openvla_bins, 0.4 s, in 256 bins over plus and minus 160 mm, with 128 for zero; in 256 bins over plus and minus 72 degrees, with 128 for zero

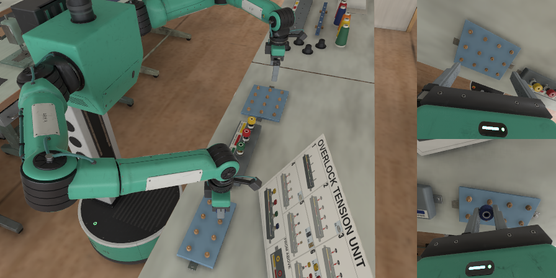R 36 205 901, 2 72 70, -3 70 -72, 27. L 264 -278 1245, 1 71 70, -10 70 -71, 110. Base. Camera 848, -2 -71 -70

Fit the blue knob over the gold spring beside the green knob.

145 65 151 128 115 115 52 128 128 128 128 128 128 254 128 128 128
